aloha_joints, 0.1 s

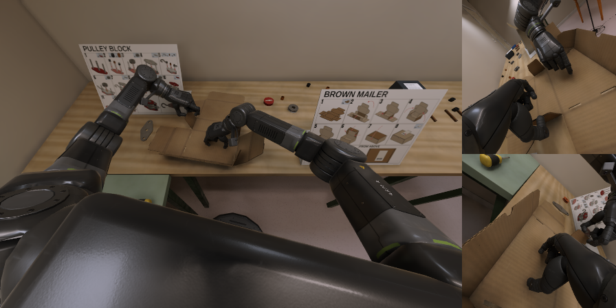R joints 61 0 -82 67 81 -54 -35, 412 171 17, 0 0 -100, -7 100 0, 39, tips 14 10 124, 14 83 125, 6 43 73, -10 40 65, -21 39 59. L joints 46 42 -32 58 98 -86 -84, 508 321 67, 3 -18 -98, -14 97 -18, 23, tips 16 -22 104, 16 -78 108, 6 -44 74, -10 -40 66, -22 -39 60. Torso joints 369. Base. Head 14 59. Camera 53 18 595, 49 12 -86, 24 -97 0
[0.811, 0.739, -0.562, 1.012, 1.716, -1.506, -1.468, 0.24, 0.016, -0.022, 0.104, 0.016, -0.078, 0.108, 0.006, -0.044, 0.074, -0.010, -0.040, 0.066, -0.022, -0.039, 0.060, 1.065, -0.003, -1.427, 1.168, 1.406, -0.936, -0.620, 0.40, 0.014, 0.010, 0.124, 0.014, 0.083, 0.125, 0.006, 0.043, 0.073, -0.010, 0.040, 0.065, -0.021, 0.039, 0.059, 0.369, 0.000, 0.000, 0.000, 0.238, 1.038]

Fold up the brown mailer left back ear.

[0.804, 0.713, -0.603, 1.102, 1.646, -1.456, -1.365, 0.28, 0.018, -0.018, 0.106, 0.016, -0.077, 0.107, 0.006, -0.043, 0.074, -0.011, -0.040, 0.066, -0.021, -0.039, 0.060, 1.037, -0.002, -1.435, 1.139, 1.408, -0.919, -0.653, 0.41, 0.014, 0.010, 0.124, 0.015, 0.084, 0.125, 0.006, 0.043, 0.072, -0.010, 0.040, 0.065, -0.021, 0.039, 0.059, 0.368, 0.000, 0.000, 0.000, 0.238, 1.036]
